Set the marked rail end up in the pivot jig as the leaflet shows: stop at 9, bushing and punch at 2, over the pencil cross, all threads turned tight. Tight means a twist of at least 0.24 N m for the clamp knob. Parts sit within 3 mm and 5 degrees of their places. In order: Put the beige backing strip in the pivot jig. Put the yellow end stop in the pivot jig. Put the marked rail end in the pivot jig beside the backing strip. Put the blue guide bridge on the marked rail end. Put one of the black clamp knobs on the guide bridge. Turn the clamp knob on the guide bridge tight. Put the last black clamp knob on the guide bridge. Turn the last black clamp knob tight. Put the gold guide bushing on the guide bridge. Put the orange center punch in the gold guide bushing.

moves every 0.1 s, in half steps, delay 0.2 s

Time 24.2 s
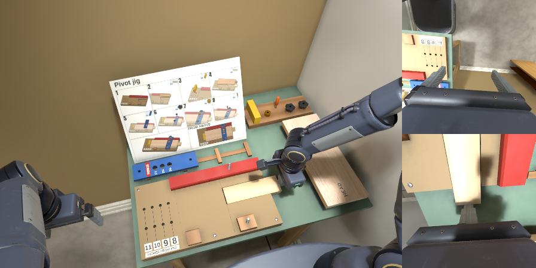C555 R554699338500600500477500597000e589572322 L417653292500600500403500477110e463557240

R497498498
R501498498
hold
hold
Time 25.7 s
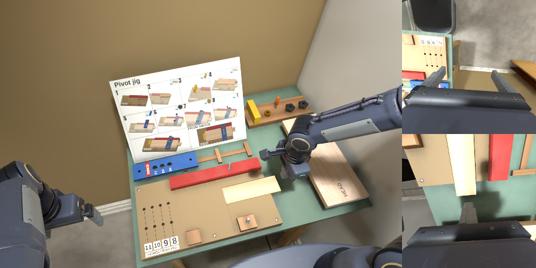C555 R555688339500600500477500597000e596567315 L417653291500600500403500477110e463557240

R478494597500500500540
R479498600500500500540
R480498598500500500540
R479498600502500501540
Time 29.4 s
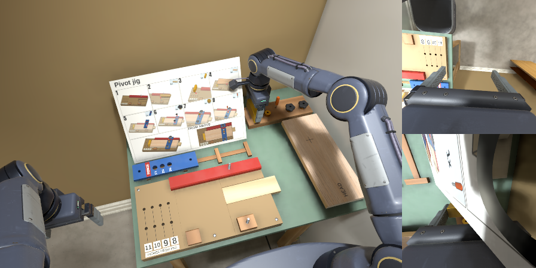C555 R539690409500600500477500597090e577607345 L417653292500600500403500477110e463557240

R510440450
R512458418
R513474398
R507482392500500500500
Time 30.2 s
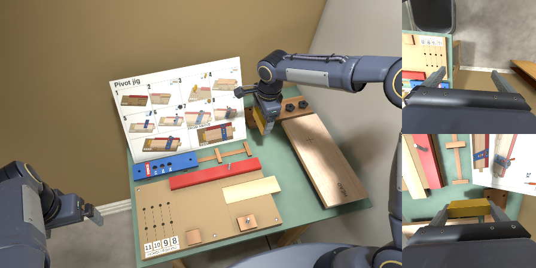C555 R539672379500600501477499597089e588579329 L418653291500600500403500477110e463557240

R418498427
R415498427
R416500430
R416498430
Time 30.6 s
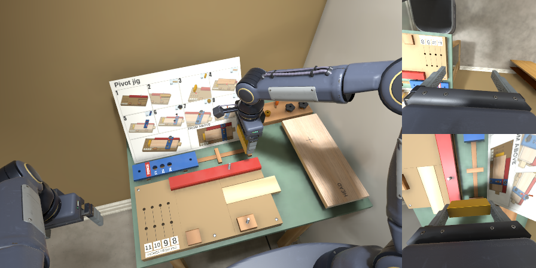C555 R523672362500600501477499597089e580575324 L417653292500600500403500477110e463557240

R414498429
R416498430
R416498430
R418498431
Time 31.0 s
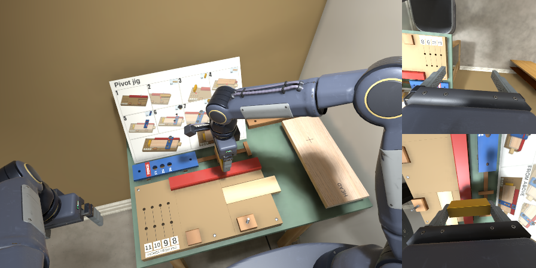C555 R504672347500600501477500597089e568575320 L417653292500600500403500477110e463557240

R416498430
R416498430499500502500
R414498429
R416498430
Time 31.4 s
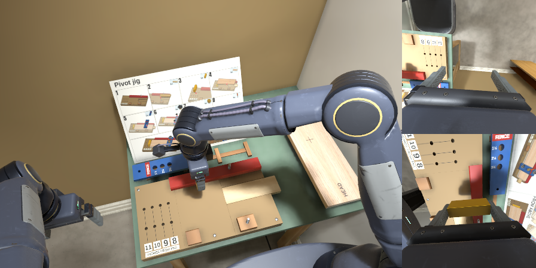C555 R485672333500600500477500597089e555577315 L417653292500600500403500477110e463557240

R418502431
R423510434
R441532450
R462552465
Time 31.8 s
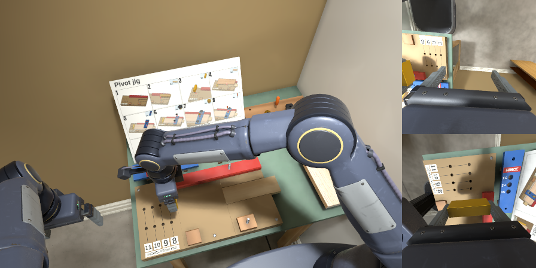C555 R469672320500600500477500597089e540583308 L417653291500600500403500477110e463557240

R483560485
R496554495
R503534499
hold
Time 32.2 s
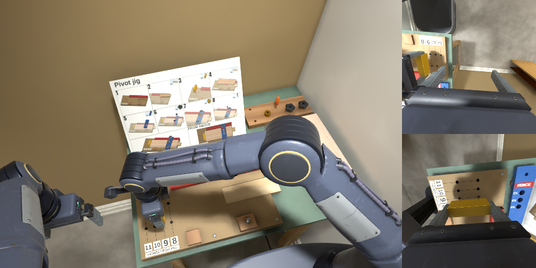C555 R459683312500600500477500597089e531591305 L417653292500600500403500477110e463557240

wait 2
R501498498
R499500497
R501504498
R502508497
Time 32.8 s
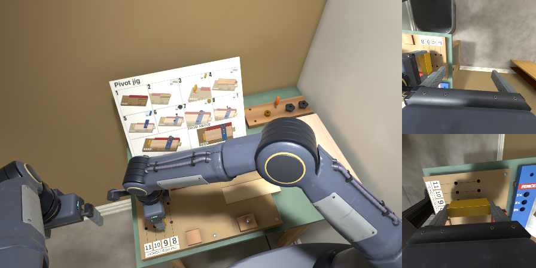C555 R459687312500600500477500597089e530593305 L417653291500600500403500477110e463557240

R503510499
R503510499
R503508499
R504508498
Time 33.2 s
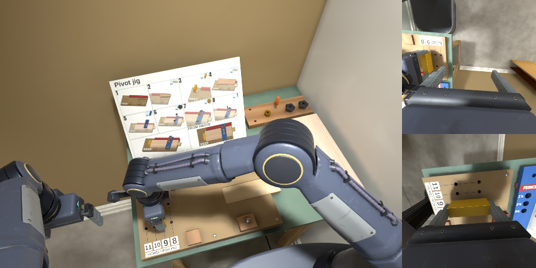C555 R459688312500600500477500597089e529594305 L417653292500600500403500477110e463557240

R503510499
R501510498
R501508498
hold
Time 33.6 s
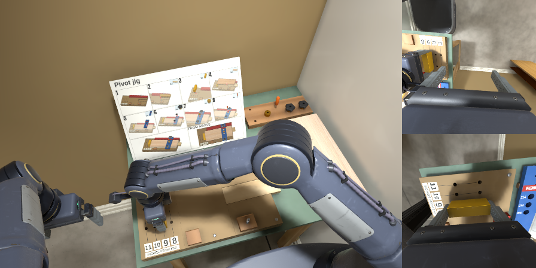C555 R459691312500600500477500597089e528595305 L417653292500600500403500477110e463557240

hold
R503500499500502500500
hold
R503500499500500500519
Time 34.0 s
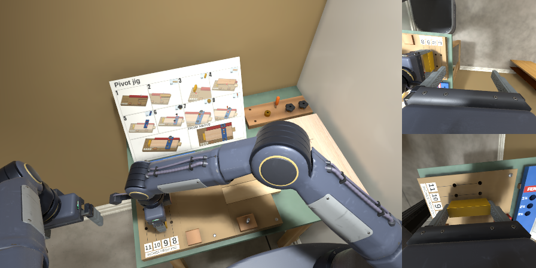C555 R459692312500600500477500597089e528596305 L417653291500600500403500477110e463557240

hold
hold
hold
hold
hold
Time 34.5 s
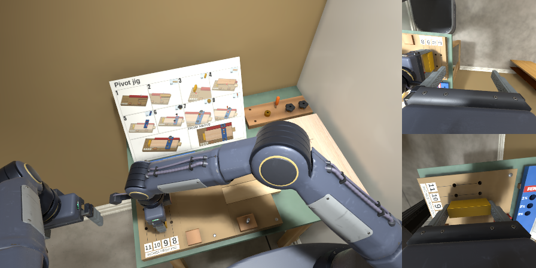C555 R459692312500600500477500597099e528596305 L417653291500600500403500477110e463557240

R502486497 L504498498500500500460
R504460498 L504498498500500500460
R510440503500502500472 L503498499500500500460
R523434516
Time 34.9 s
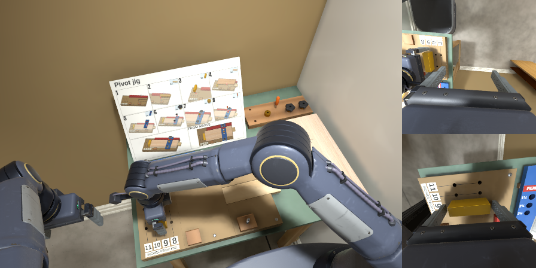C555 R459690312500600500477500597108e528595305 L417653291500600500403500477110e463557240

R541448529500508500500
R556470539500520500500 L503498499500500500460
R565490547500530500500 L512498500500500500460
R576496556500534500500 L532500505502500501460
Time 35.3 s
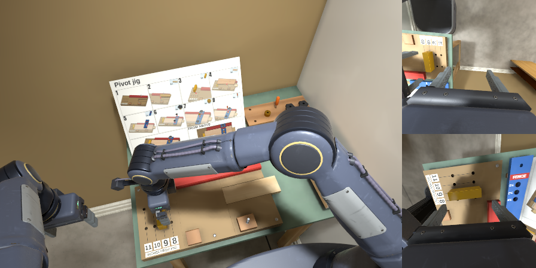C555 R465679317500600500482500598108e534587306 L417653292500600500403500477077e463557240

R585498561500532500500 L557502514502500501460
R588498563500532500500 L584504520500500500460
R589500566500532500500 L600506524500500500460
R587498565500532500500 L605506527500500500473
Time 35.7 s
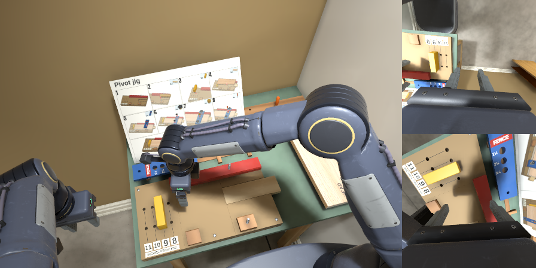C555 R481678329500600500506500600092e545580311 L426654294500600500403500477034e465557238

R588498563500532500500 L607508528
R588498563500532500500 L608508526
R586500562500532500500 L607506525
R585498564500532500500 L605506527
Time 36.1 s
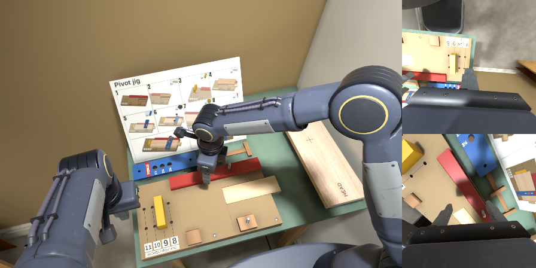C555 R498678342499600500527500596080e558576315 L445655299500600500403500477000e466557235

R589498566501532498500 L609508529
R587498565501532498500 L609508529
R586500562500532500500 L608506526
R588498563500530500500 L607508525
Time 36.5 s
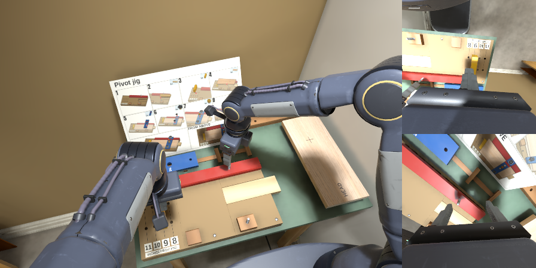C555 R518678357500600500551500586080e568573319 L470657306500600500403500477000e465557239

R585498564500530500500 L605510524
R587498565500532500500 L608510523
R587500565500532500500 L610512520502500497500
R587500565500532500500 L613516517503500490500
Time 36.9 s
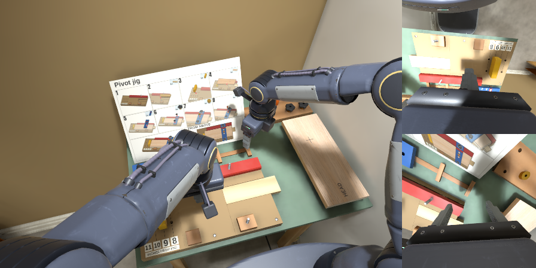C555 R536678371500600500570500572080e577574322 L493659311500600500403500477000e465557251

R585498564500532500500 L611518514503500483500
R586498562501532498500 L612520512504500479500
R585500561501532498500 L611520509506500475500
R584500563500532500500 L609522505507500474500
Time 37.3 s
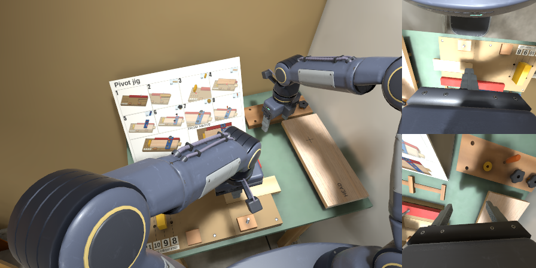C555 R555678385499600500585501553080e585576326 L517663315508600501403508477000e470558265

R582500562500532500500 L610524504507500474500
R573504554500528500500 L611524502508500475500
R557516542500524500500 L613524503508500472500
R535536524 L613524503508500472500
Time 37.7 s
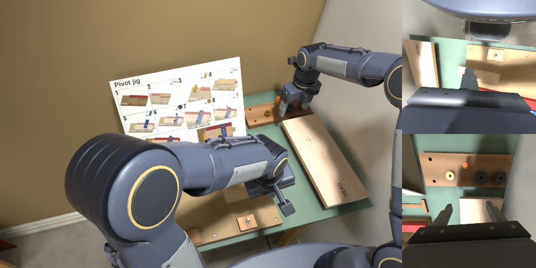C555 R571678397500600500594500534080e590582331 L538668316523597505405523477000e476560277

R515542509503504499500 L608524503507500474500
R503524502 L606524499504500482500
L605526496505500489500
L605526496
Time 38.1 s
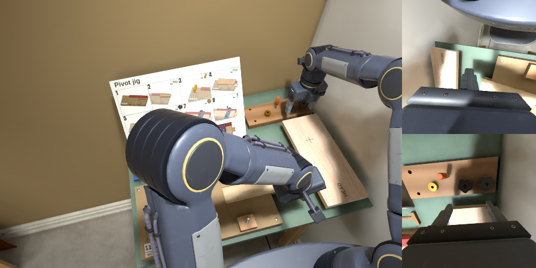C555 R579686404500600500597500523080e593588336 L565674317542590509412543479000e488564287

L604526495
L604528495
L592524495501498498500
L571518494
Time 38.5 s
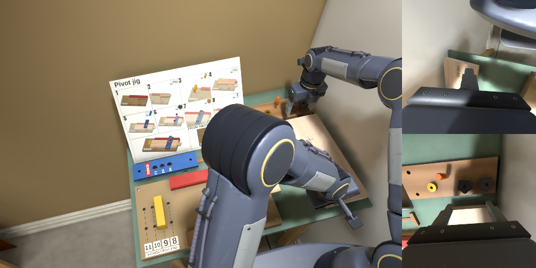C555 R579686404500600500597500524080e593588336 L585679315544589510413546480000e509569292

L547512496e538522507
L520506498e514512508
L503500499
hold
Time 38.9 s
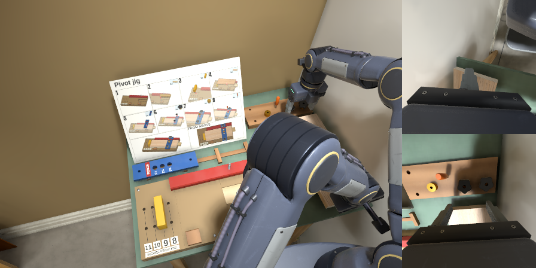C555 R579686404500600500597500524080e592588336 L602684314545589511414546479000e524574292

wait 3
L497498498
R498498496
L497498498
hold
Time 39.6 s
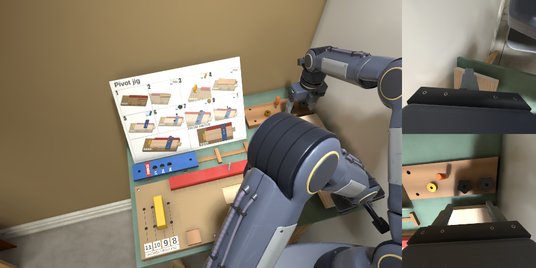C555 R579686404500600500597500524080e592588336 L601684315545589511414546479000e524574292

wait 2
R498500496 L498502499
R498506496 L497504501
R499510495 L496506502
R500510496498500499500 L496506502
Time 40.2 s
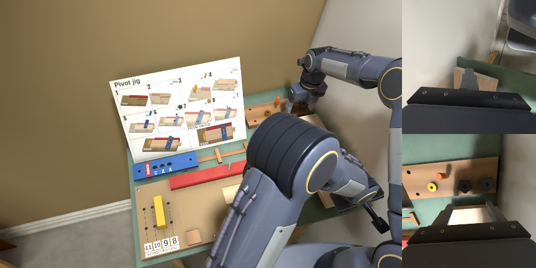C555 R579686403500600500597500524080e592588336 L601684315545589511414546479000e524574292

R500508496 L497506501
R499508495 L497504501
R499510495 L497506501
R499510497 L498508499
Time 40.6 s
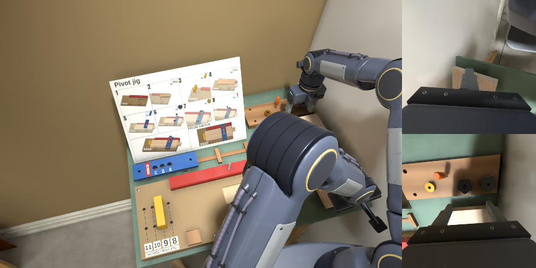C555 R579688403500600500597500524080e592589337 L601686316545589511414546479000e524575293

R498508499 L498508499
R498508499 L499508497
R499510497 L499508497
R499510497 L499508497
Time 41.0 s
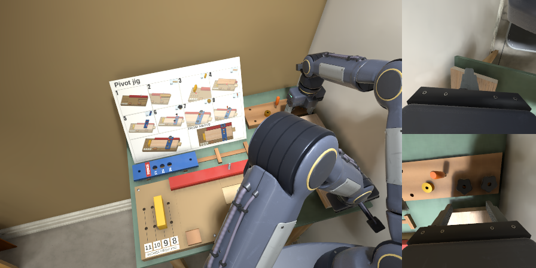C555 R579691403500600499597500524080e592590338 L600687316545589511414546479000e525576294

R498508496 L498508499
L498508499
R499500497 L498510499
L498510496
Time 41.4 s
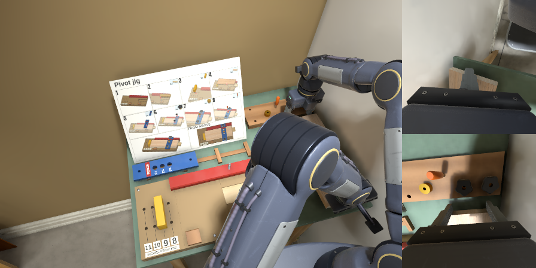C555 R579693403500600500597500524080e592591338 L601690316545589511414546479000e526577295

L498510496
L499508497
L498504499
hold
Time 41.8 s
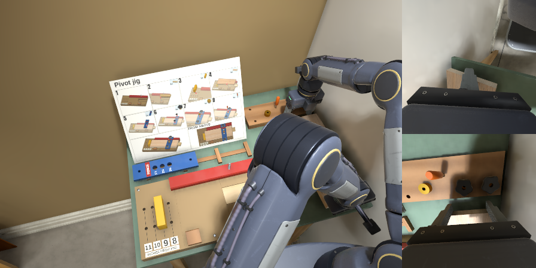C555 R579694403500600500597500524080e592591338 L600692316545589511414546479000e527579295

hold
R501498491 L498500503
R502498485 L495500511
R501498482 L493498515
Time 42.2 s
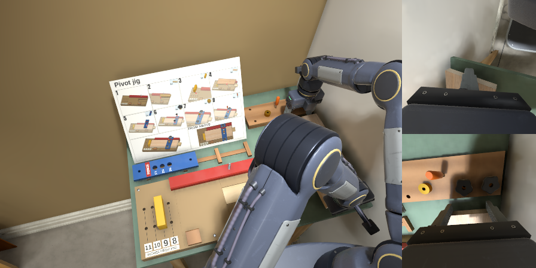C555 R579694403500600500597500524080e592591338 L600693316545589511414546479000e528579296

R502498478 L493498519
R503500476
L492496521503498499500
hold
